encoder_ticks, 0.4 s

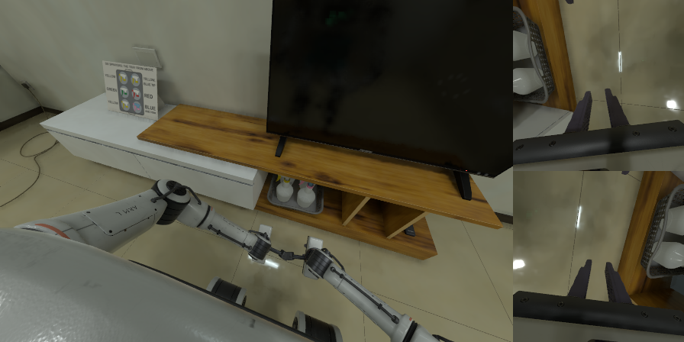R joints 23 20 -71 75 5 -56 -24, 436 -103 202, 42 1 -91, 91 5 42, 29. L joints 50 13 -118 73 21 -52 18, 427 77 199, 43 0 -90, -90 -5 -43, 29. Torso joints 15. Base. Camera 145 25 982, 63 21 -74, 32 -95 0
2305,2272,1245,2906,2110,1416,1774,29,2621,2197,703,2884,2283,1455,2256,29,15,0,0,2048

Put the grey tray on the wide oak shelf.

done
